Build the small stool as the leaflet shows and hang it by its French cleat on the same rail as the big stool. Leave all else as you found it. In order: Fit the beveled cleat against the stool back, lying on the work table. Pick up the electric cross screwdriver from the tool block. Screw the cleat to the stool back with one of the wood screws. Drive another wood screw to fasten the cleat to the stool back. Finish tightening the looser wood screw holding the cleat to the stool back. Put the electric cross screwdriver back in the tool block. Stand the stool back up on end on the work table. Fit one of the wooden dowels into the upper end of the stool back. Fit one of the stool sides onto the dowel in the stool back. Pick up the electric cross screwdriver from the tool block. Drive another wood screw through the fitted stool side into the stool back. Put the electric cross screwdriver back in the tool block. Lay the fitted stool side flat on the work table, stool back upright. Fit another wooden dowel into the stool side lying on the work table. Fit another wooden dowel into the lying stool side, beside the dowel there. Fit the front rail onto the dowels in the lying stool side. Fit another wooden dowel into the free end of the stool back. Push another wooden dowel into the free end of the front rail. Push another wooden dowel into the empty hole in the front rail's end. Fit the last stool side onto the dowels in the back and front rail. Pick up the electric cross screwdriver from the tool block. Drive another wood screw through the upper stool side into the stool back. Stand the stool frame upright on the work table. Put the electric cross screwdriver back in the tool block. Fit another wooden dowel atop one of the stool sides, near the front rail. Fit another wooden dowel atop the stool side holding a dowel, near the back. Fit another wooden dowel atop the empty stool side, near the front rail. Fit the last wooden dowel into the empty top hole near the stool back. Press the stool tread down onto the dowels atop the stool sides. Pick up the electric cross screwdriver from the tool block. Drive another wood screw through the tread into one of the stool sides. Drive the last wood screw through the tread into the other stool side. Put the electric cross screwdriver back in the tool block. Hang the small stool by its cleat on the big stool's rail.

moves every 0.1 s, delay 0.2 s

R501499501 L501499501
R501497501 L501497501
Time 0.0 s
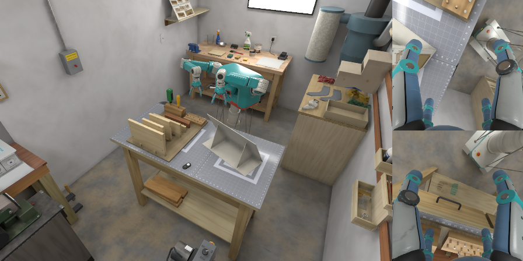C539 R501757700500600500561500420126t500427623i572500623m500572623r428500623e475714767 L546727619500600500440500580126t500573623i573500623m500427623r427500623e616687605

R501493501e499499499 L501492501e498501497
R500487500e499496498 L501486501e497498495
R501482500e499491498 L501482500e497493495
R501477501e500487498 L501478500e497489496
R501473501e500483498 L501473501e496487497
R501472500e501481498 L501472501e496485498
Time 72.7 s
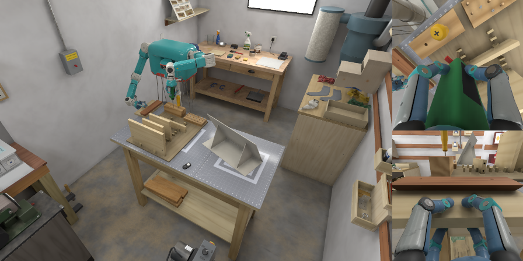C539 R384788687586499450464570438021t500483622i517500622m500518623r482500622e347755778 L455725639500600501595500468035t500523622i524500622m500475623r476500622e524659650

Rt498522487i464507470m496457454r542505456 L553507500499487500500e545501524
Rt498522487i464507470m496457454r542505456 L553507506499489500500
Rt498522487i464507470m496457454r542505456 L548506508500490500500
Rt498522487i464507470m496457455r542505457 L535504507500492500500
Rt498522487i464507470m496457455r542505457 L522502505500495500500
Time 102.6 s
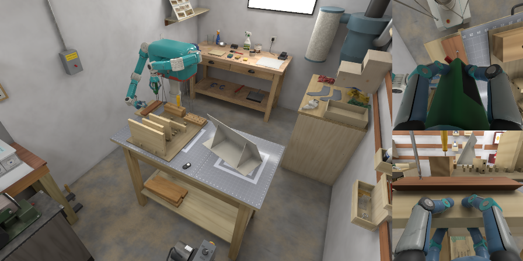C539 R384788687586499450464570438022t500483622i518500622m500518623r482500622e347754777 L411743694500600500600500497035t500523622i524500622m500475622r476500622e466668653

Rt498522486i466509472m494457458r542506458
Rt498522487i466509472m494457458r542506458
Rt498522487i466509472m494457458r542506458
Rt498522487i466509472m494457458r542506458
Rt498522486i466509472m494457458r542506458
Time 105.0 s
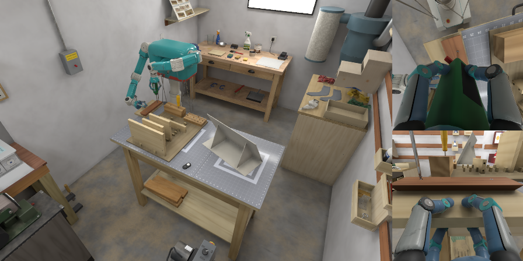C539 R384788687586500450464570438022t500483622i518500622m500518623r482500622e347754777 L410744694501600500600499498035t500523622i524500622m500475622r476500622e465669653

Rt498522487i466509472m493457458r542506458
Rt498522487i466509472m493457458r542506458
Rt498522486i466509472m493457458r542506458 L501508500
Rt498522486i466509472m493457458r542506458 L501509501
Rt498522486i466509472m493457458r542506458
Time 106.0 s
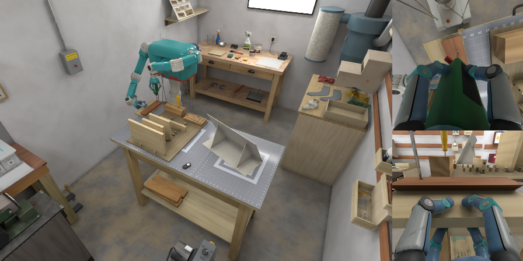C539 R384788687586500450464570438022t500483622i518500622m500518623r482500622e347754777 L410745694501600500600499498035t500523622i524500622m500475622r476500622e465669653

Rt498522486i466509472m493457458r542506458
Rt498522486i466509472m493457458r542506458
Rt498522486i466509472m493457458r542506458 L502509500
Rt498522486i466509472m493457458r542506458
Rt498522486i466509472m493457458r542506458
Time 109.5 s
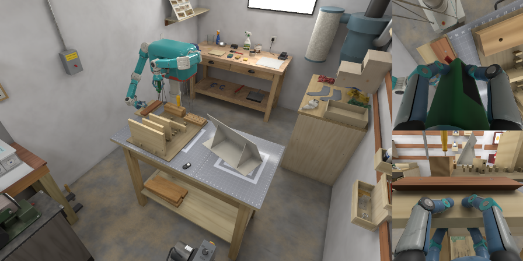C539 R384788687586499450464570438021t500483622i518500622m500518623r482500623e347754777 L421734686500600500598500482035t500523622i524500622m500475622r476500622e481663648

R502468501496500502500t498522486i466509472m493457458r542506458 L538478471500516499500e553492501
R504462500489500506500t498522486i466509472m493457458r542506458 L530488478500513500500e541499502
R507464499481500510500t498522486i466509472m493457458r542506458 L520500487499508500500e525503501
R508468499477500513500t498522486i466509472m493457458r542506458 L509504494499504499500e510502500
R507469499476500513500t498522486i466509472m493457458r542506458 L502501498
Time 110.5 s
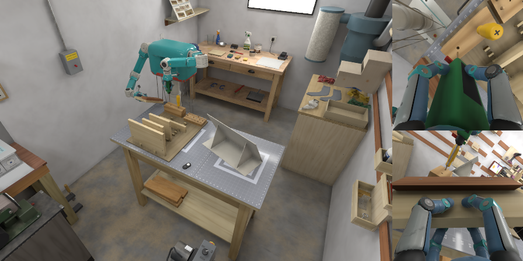C539 R389763686586500449450518416021t500483622i518500622m500518623r482500622e342754785 L444726668501600500588499452035t500523622i524500622m500475622r476500622e511659647

R509482501476501513500t498522486i466509472m493457458r542506458
R509485501476501513500t498522486i466509472m493457458r542506458e504502500
R509488501476501513500t498522486i466509472m493457458r542506458
R508496501476501513500t498522487i466509472m493457458r542506458
R508503501477500513500t498522487i466509472m493457458r542506458
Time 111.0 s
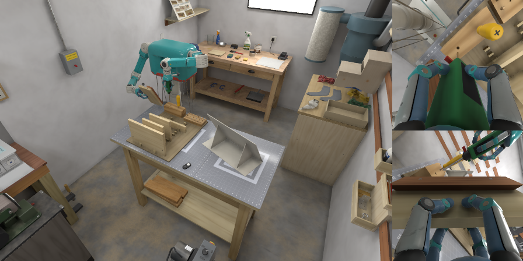C539 R393753685585499448451467420021t500483622i518500622m500518623r482500622e345755786 L444726668501600500588499452035t500523622i524500622m500475622r476500622e511659647

R507505501482500510500t498522487i466509472m493457458r542506458
R505503501488500506500t498522487i466509472m493457458r542506459
R503502502494500503500t498522487i466509472m493457458r542506459 L500497501
Rt498522487i466509472m493457458r542506459
Rt498522487i466509472m493457458r542506459
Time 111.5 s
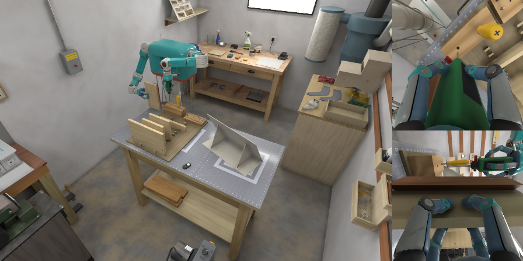C539 R397754685586498448461431439021t500483622i518500622m500518623r482500622e350757786 L444726668501600500588499452035t500523622i524500622m500475622r476500622e511659647

Rt498522487i466509472m493457458r542506459
Rt498522487i466509472m493457458r542506459 L501498501
Rt498522487i466509472m493457458r542506459 L502501501
Rt498522487i466509472m493457458r542506459 L502505502
Rt498522487i466509472m493457458r542506459 L503510502
Rt498522487i466509472m493457458r542506459 L504513501
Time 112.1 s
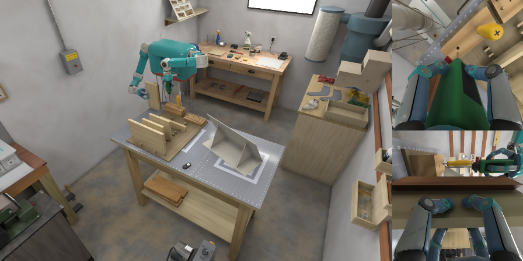C539 R397755685586498448462430439021t500483622i518500622m500518623r482500622e350757786 L444727668501600500588499452035t500523622i524500622m500475622r476500622e511660647

Rt498522487i466509472m493457458r542506459 L503511501
Rt498522487i466509472m493457458r542506459 L502507501
Rt498522487i466509472m493457458r542506459 L500502501
Rt498522487i466509472m493457458r542506459
Rt498522487i466509472m493457458r542507459
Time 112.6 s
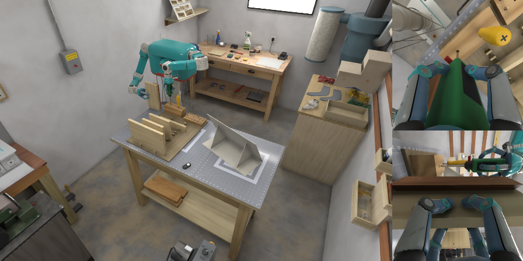C539 R397755685586498448462430439021t500483622i518500622m500518623r482500622e350757786 L445733668501600500588499452035t500523622i524500622m500475622r476500622e511663646

Rt498522487i466509472m493457458r542507459
Rt498522487i466509472m493457458r542507459 L501498501
Rt498522487i466509472m493457458r542507459 L501499501
Rt498522487i466509472m493457458r542507459 L501501501
Rt498522487i466509472m493457458r542507459 L501503501
Rt498522487i466509472m493457458r542507459 L501503501
Rt498522487i466509472m493457458r542507459 L500503501
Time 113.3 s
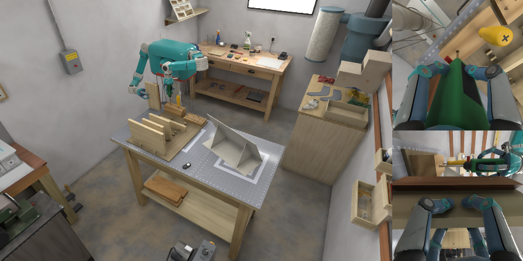C539 R397755685586498448462430439021t500483622i518500622m500518623r482500622e350757786 L445734668501600500588499452035t500523622i524500622m500475622r476500622e511664646

Rt498522487i466509472m493457458r542507459 L500503502
Rt498522487i466509472m493457458r542507459 L501503501
Rt498522487i466509472m493457458r542507459 L501503501
Rt498522487i466509472m493457458r542507459 L501503501
Rt498522487i466509472m493457458r542507459 L500502501
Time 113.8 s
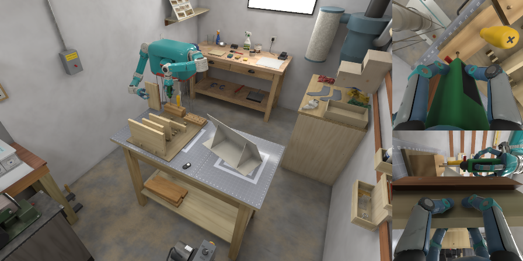C539 R397755685586498448462430439021t500483622i518500622m500518623r482500622e350757786 L445737668501600500588499452035t500523622i524500622m500475622r476500622e511665645

Rt498522487i466509472m493457458r542507459 L500501502
Rt498522487i466509472m493457458r542507459
Rt498522487i466509472m493457458r542507459
Rt498522487i466509472m493457458r542507459
Rt498522487i466509472m493457458r542507459
Rt498522487i466509472m493457458r542507459 L501501501
Rt498522487i466509472m493457458r542507459 L501506501
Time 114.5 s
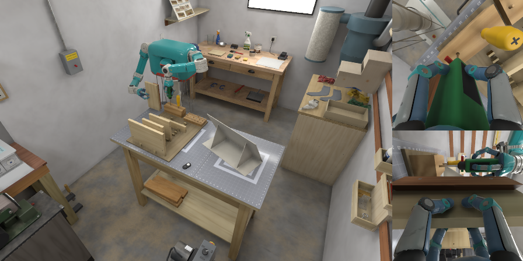C539 R397755685586498448462430439021t500483622i518500622m500518623r482500622e350757786 L445739668501600500588499452035t500523622i524500622m500475622r476500622e510667645

Rt498522487i466509472m493457458r542507459 L500512501
Rt498522487i466509472m493457458r542507459 L500515500
Rt498522487i466509472m493457458r542507459 L501515500
Rt498522487i466509472m493457458r542507459 L501512501
Rt498522487i466509472m493457458r542507459 L500509502
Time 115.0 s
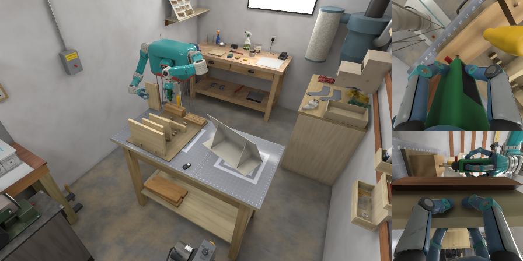C539 R397755685586498448462430439021t500483622i518500622m500518623r482500622e350757786 L445745668501600500588499452035t500523622i524500622m500475622r476500622e509670644

Rt498522487i466509472m493457458r542507459 L500508501t500471483i463500475m500538474r537500475
Rt498522487i466509472m493457458r542507459 Lt500488495i483500493m500517493r517500493e498500500
Rt498522487i466509472m493457458r542507459 Lt500501500i500500501m500500501r500500501
Rt498522487i466509472m493457458r542507459 Lt500502500i501500500m500499500r499500500
Rt498522487i466509472m493457458r542507459 L501500501t500503500i502500500m500498500r498500500
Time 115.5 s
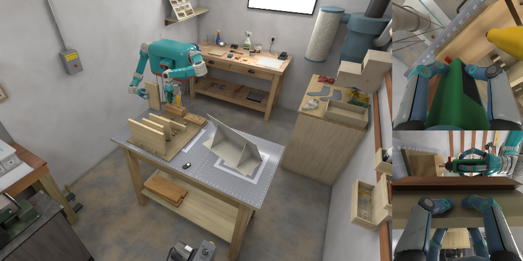C539 R397755685586498448462430439021t500483622i518500622m500518623r482500622e350757786 L445750668501600500588499452036t500524623i525500622m500474623r475500623e508673644

Rt498522487i466509472m493457458r542507459 Lt500503499i503500499m500497499r497500499
Rt498522487i466509472m493457458r542507459 Lt500508500i508500500m500492500r492500500
Rt498522487i466509472m493457458r542507459 Li508500500
Rt498522487i466509472m493457458r542507459 Li505500500m500495500
Rt498522487i466509472m493457458r542507459 Li502500500
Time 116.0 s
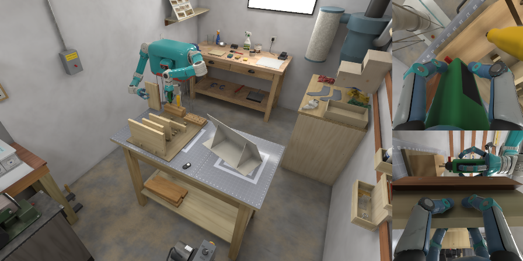C539 R397755685586498448462430439021t500483622i518500622m500518623r482500622e350758786 L445750668501600500588499452050t500532623i531500623m500468623r469500623e508673644

R501498500499501499500t498522487i466509472m493457458r542507459
R501499501t498522487i466509472m493457458r542507459
R501501501499501499500t498522487i466509472m493457458r542507459
R501501501499501499500t498522487i466509472m493457458r542507459
Rt498522487i466509472m493457458r542507459
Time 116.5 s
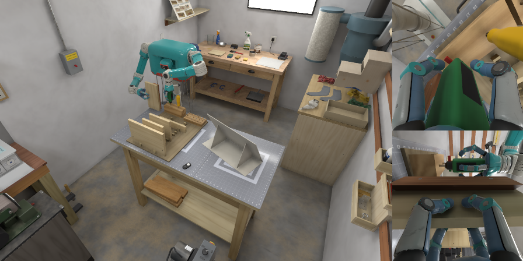C539 R397755685585498447461430440021t500483622i518500622m500518623r482500622e350758786 L445750668501600500588499452056t500534623i534500623m500465623r465500623e508673644

Rt498522487i466509472m493457458r542507459
Rt498522487i466509472m493457458r542507459
Rt498522487i466509472m493457458r542507459
Rt498522487i466509472m493457458r542507459
R500500501t498522487i466509472m493457458r542507459
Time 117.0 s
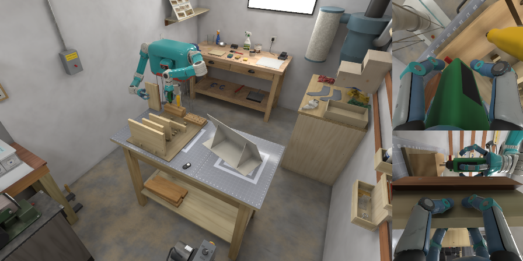C539 R397756685585497447461430441021t500483622i518500622m500518623r482500622e351758787 L445750668501600500588499452056t500534623i534500623m500465623r465500623e508673644

R500502501t498522487i466509472m493457458r542507459
R501503500t498522487i466509472m493457458r542507459
R501503500t498522487i466509472m493457458r542507459
R501504501t498522487i466509472m493457458r542507459
R500505501t498522487i466509472m493457458r541507459
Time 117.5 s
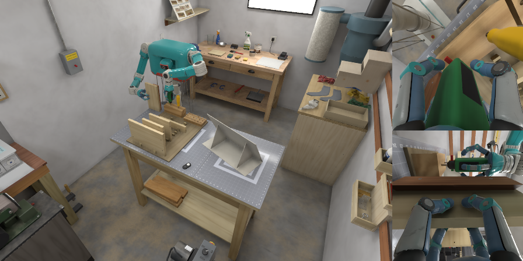C539 R397757685585497447461430441021t500483622i518500622m500518623r482500622e352758787 L445750668501600500588499452056t500534623i534500623m500465623r465500623e508673644

R500498501t498522487i466509472m493457458r541507459
Rt498522487i465509472m493457458r541507459 L500499500
Rt498522487i466509472m493457458r541507459
Rt498522487i466509472m493457458r541507459
Rt498522487i466509472m493457458r541507459
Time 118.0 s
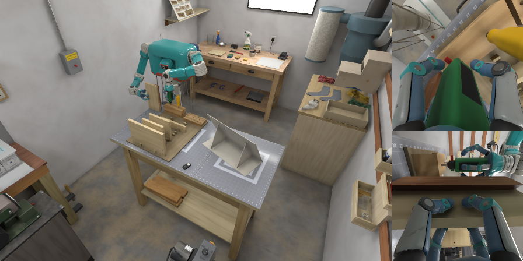C539 R397757685585497447460430441021t500483622i518500622m500518623r482500622e352759787 L445750668501600500588499452056t500534623i534500623m500465623r465500623e508673644

Rt498522487i466509472m493457458r541507459
Rt498522487i466509472m493457458r541507459
Rt498522487i465509472m493457458r541507459 L500496501
Rt498522487i465509472m493457458r541507459 L501491501
Rt498522487i465509472m493457458r541507459 L501481501
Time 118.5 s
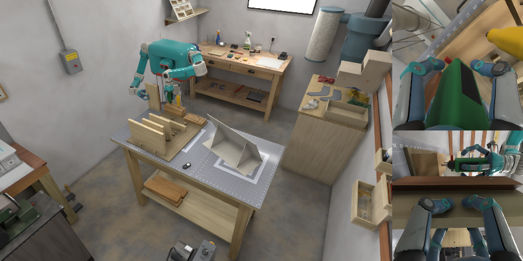C539 R397757685585497447460430441021t500483622i518500622m500518623r482500622e352759787 L445750668501600500588499452056t500534623i534500623m500465623r465500623e508673644

Rt498522487i465509472m493457458r541507459 L500469501
Rt498522487i465509472m493457458r541507459 L500461501t500498500i498500500m500503500r503500500
Rt498522487i465509472m493457458r541507459 L501456500t500491498i488500497m500513497r513500497
Rt498522487i465509472m493457458r541507459 L507459498500498500500t500498500i499500500m500502500r502500500
Rt498522487i465509472m493457458r541507459 L518468493500495500500t500489497i485500496m500515495r515500495
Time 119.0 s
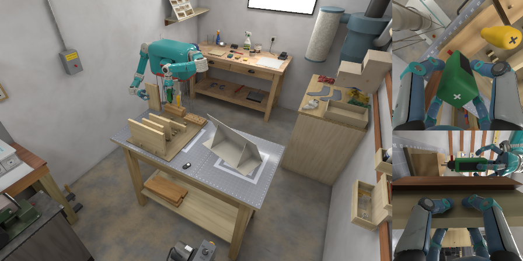C539 R397757685585497447460430441021t500483622i518500622m500518623r482500622e352759787 L445736668501600500588499452053t500533623i533500623m500467623r467500623e511666645

Rt498522487i465509472m493457458r541507459 L533479487500492500500t500482493i475500489m500525489r525500489
Rt498522487i465509472m493457458r541507459 L546489480500488500500t500472485i462500476m500537476r537500476e554493519
Rt498522487i465509472m493457458r541507459 L554497477500486500500t500504504i507500505m500493505r492500505e559497525
Rt498522487i465509472m493457458r541507459 L556501476500486500500r481500511e558501530
Rt498522487i465509472m493457458r541507459 L551505478500485500500t500513507i514500509m500486509r486500509
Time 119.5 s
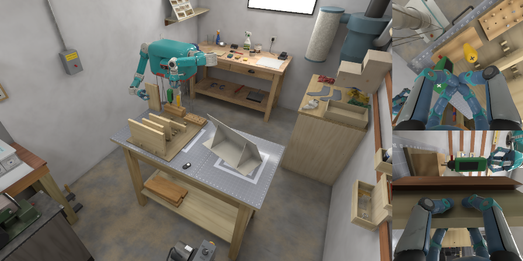C539 R397757685585497447460430441021t500483622i518500622m500518623r482500622e352759787 L461723661500600500594499466002t500509614i505500612m500493612r495500612e528658652

Rt498522487i465509472m493457458r541507459 L544513481500485500500t500503502i506500503r494500503
Rt498522487i465509472m493457458r541507459 L535523484500485500500t500498500i499500500m500501500r501500500
Rt498522487i465509472m493457458r541507459 L526533488500485500500t500487495i483500492m500517492r517500492
Rt498522487i465509471m493457458r541507459 L517542493500485499500t500495501i496500501m500504501r503500501
Rt498522487i465509471m493457458r541507459 L509551497500485499500t500498501i500500502r500500502
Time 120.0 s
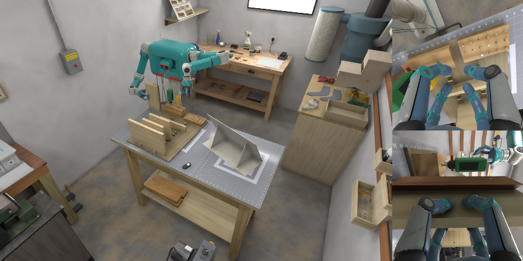C539 R397757685585497447460430441021t500483622i518500622m500518623r482500622e352759787 L484732651500600500600500493029t500521623i520500622m500479622r480500622e552660667

Rt498522487i465509471m493457458r541507459 L503555499500486500500t500496498i494500498m500506498r505500498
Rt498522486i465509471m493457458r541507459 L501551500500488500500t500501500i502500501m500499501r499500501e489518485
Rt498522487i465509471m493457458r541507459 L500540501499490500500t500502501
Rt498522487i465509471m493457458r541507459 L500526501499493500500
Rt498522487i465509471m493457458r541507459 L501514501500496501500t500501501
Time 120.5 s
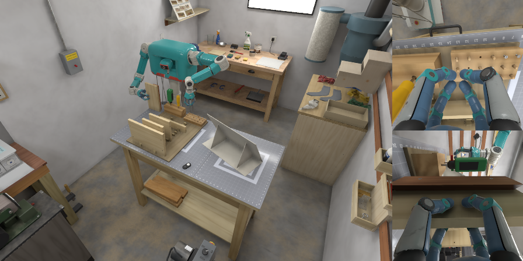C539 R397757685585497447460430441021t500483622i518500622m500518623r482500622e352759787 L488759649501600501598499518015t500515621i513500621m500487621r487500621e550669662

Rt498522487i465509471m493457458r541507459 L501505500
Rt498522487i465509471m493457458r541507459
Rt498522487i465509471m493457458r541507459
Rt498522487i465509471m493457458r541507459
Rt498522487i465509471m493457458r541507459 L500502501
Rt498522487i465509471m493457458r541507459 L500508501
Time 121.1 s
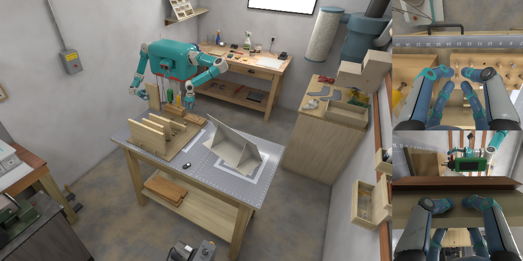C539 R397757685585497447460430441021t500483622i518500622m500518623r482500622e352759787 L488765649500600500597500523020t500517623i517500623m500484623r484500623e549673660

Rt498522487i465509471m493457458r541507459 L500516501
Rt498522487i465509471m493457458r541507459 L500522501
Rt498522487i465509471m493457458r541507459 L499523501499500500500
Rt498522487i465509471m493457458r541507459 L500518501
Rt498522487i465509471m493457458r541507459 L500511501
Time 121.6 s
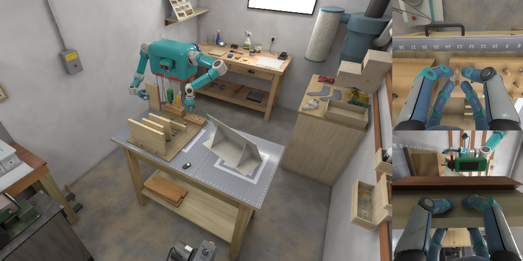C539 R397757685585497447460430441021t500483622i518500622m500518623r482500622e352759787 L487773649500600501597500523020t500517623i517500623m500484623r484500623e547677658

Rt498522487i465509471m493457458r541507459
Rt498522487i465509471m493457458r541507459
Rt498522487i465509471m493457458r541507459 L501499500t500497500i497500500m500503500r502500500
Rt498522487i465509471m493457458r541507459 Lt500495500i496500500m500505500r504500500
Rt498522487i465509471m493457458r541507459 Li496500500
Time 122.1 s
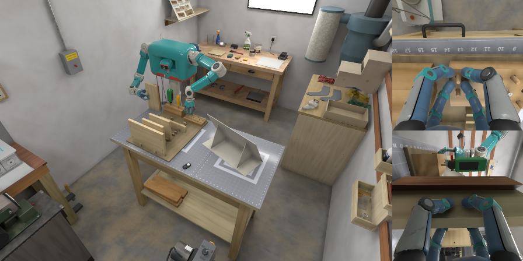C539 R397757685585497447460430441021t500483622i518500622m500518623r482500622e352759787 L487777649500600500597500523020t500517623i517500623m500484623r484500623e545680657

Rt498522487i465509471m493457458r541507459 Lt500495500i495500500m500505500r504500500
Rt498522487i465509471m493457458r541507459 Lt500495500i495500500m500505500r504500500
Rt498522487i465509471m493457458r541507459 Lt500495500i495500500m500505500r504500500
Rt498522487i465509471m493457458r541507459 Lt500495500i495500500m500500499r505500500
Rt498522487i465509471m493457458r541507459 Lt500501500i495500500m500500499r505500500
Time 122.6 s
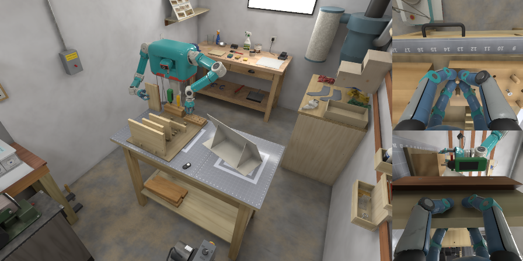C539 R397757685585497447460430441021t500483622i518500622m500518623r482500622e352759787 L487777649500600500597500523006t500509623i510500623m500490624r489500623e545680657

Rt498522487i465509471m493457458r541507459 Lt500496498i495500497m500507497r505500498
Rt498522487i465509471m493457458r541507459 Lt500490494i486500491m500518491r514500491
Rt498522487i465509471m493457458r541507459 Lt500483489i477500483m500525484r522500483
Rt498522487i465509471m493457458r541507459 Lt500482488i476500482m500526482r524500482
Rt498522487i465509471m493457458r541507459
